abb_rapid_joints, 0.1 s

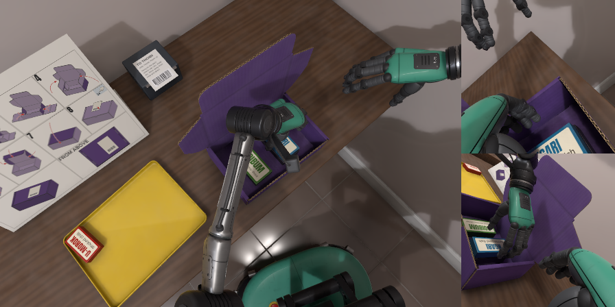R joints 35 23 1 93 66 -87 -48, 559 -206 922, 14 23 -96, 49 83 27, 96, tips 15 -13 123, 21 106 124, 4 107 126, -12 107 122, -28 102 104. L joints 54 12 -42 72 61 -73 -39, 564 -13 837, 0 0 -100, -28 96 0, 79, tips 15 1 125, 21 -93 126, 4 -94 126, -13 -94 121, -27 -95 107. Torso joints 246. Base. Camera 375 174 1449, 30 -7 -95, -34 -94 -3
T_ROB_R: MoveAbsJ [34.8,23.0,0.6,92.5,66.0,-87.3,-47.8], vmax, fine, tool0;
T_ROB_R: g_MoveTo 96.0;
T_ROB_R: Set_thumb [14.9,-12.5,122.9];
T_ROB_R: Set_index [20.8,106.3,123.8];
T_ROB_R: Set_middle [3.8,106.8,125.6];
T_ROB_R: Set_ring [-12.2,107.3,121.7];
T_ROB_R: Set_little [-27.7,101.5,103.8];
T_ROB_L: MoveAbsJ [54.0,12.3,-42.3,72.2,61.0,-73.4,-39.2], vmax, fine, tool0;
T_ROB_L: g_MoveTo 79.3;
T_ROB_L: Set_thumb [15.2,0.7,124.8];
T_ROB_L: Set_index [20.8,-93.5,125.7];
T_ROB_L: Set_middle [3.8,-93.7,125.7];
T_ROB_L: Set_ring [-13.0,-93.8,121.2];
T_ROB_L: Set_little [-27.3,-94.7,107.1];
Set_torso [246.3];
Set_base [0.0,0.0,0.0];

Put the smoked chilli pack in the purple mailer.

T_ROB_R: MoveAbsJ [34.8,23.0,0.5,92.6,65.9,-87.3,-47.7], vmax, fine, tool0;
T_ROB_R: Set_thumb [15.2,-12.1,123.1];
T_ROB_R: Set_index [21.2,106.8,123.7];
T_ROB_R: Set_middle [4.0,107.5,125.4];
T_ROB_R: Set_little [-28.3,103.8,102.5];
T_ROB_L: MoveAbsJ [53.5,17.5,-39.9,81.0,62.3,-78.2,-35.3], vmax, fine, tool0;
T_ROB_L: g_MoveTo 79.6;
T_ROB_L: Set_thumb [15.3,1.5,124.7];
T_ROB_L: Set_index [20.8,-93.1,125.6];
T_ROB_L: Set_middle [3.8,-93.1,125.6];
T_ROB_L: Set_ring [-13.0,-93.1,122.0];
T_ROB_L: Set_little [-27.3,-95.5,106.9];
Set_base [0.0,0.1,0.0];
